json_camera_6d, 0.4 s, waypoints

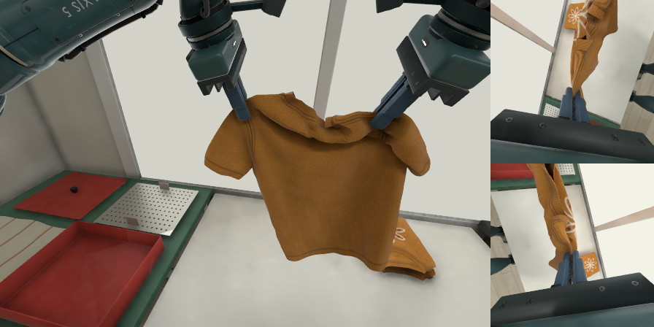R 209 -71 332, -18 57 80, 24 -77 59, 5. L -3 -91 371, 32 62 71, -15 78 -61, 3. Base. Head 12 30. Camera 1365, 0 -87 -50
{"right": {"position": [0.209, -0.071, 0.332], "rotation": [-0.954, -0.300, -0.003, 0.240, -0.768, 0.594], "gripper": 0.005}, "left": {"position": [-0.003, -0.091, 0.371], "rotation": [0.934, -0.087, -0.347, -0.154, 0.778, -0.610], "gripper": 0.003}, "base": [0.000, 0.000, 0.000], "head": [0.209, 0.523]}

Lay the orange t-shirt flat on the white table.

{"right": {"position": [0.207, -0.074, 0.333], "rotation": [-0.962, -0.273, 0.021, 0.231, -0.768, 0.598], "gripper": 0.000}, "left": {"position": [-0.009, -0.095, 0.373], "rotation": [0.944, -0.062, -0.323, -0.159, 0.773, -0.614], "gripper": 0.001}, "base": [0.000, 0.000, 0.000], "head": [0.208, 0.524]}
